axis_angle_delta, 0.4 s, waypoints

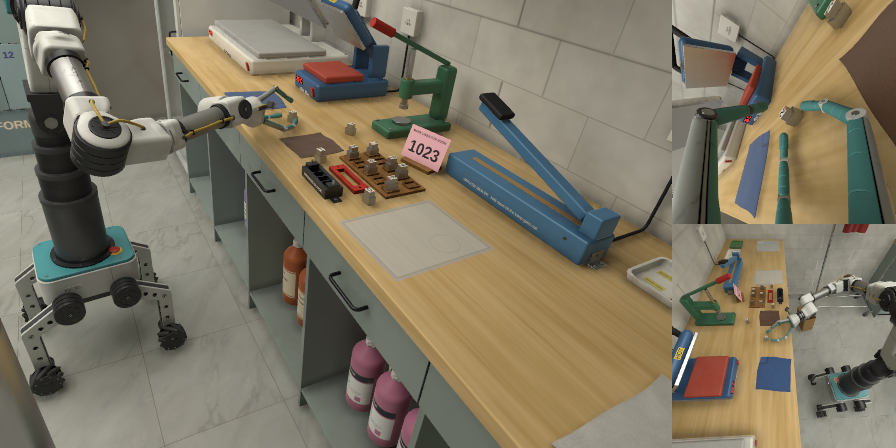R 628 -264 900, 90 35 -24, -23 -9 -97, 57, tips 0 -35 199, 30 17 199, -31 17 200. Base. Camera -37 -1498 1424, 49 68 -55, 84 -54 8

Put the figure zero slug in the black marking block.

position: -10.8 3.2 7.2; rotation: -0.57 0.78 0.26 26.2; gripper: 5.8; thumb: 0.0 -0.1 0.0; index: 0.0 0.0 0.0; middle: 0.0 0.0 0.0
base: 0.0 0.0 0.0
